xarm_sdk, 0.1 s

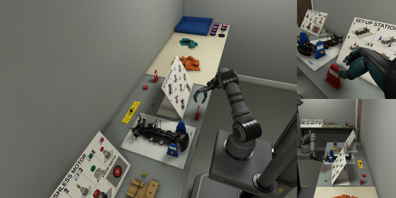R 328 -295 124, -1 58 -81, 98 18 12, 28, tips 13 19 104, 18 60 105, 3 60 105. Base. Camera 230 706 1066, 32 -66 -68, -92 -38 -6
arm.set_servo_cartesian([327.9, -294.6, 124.1, 171.8, -34.6, 105.0])
arm.set_gripper_position(293)
arm.move_thumb(12.9, 19.3, 104.2)
arm.move_index(18.0, 59.7, 105.3)
arm.move_middle(3.3, 59.7, 105.1)
base.move(0.0, 0.0, 0.0)

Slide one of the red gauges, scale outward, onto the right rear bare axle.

arm.set_servo_cartesian([326.2, -291.7, 120.6, 171.7, -34.6, 101.5])
arm.set_gripper_position(296)
arm.move_thumb(12.7, 18.4, 104.4)
arm.move_index(17.9, 59.9, 105.4)
arm.move_middle(3.3, 59.8, 105.1)
base.move(-0.1, 0.0, 0.0)
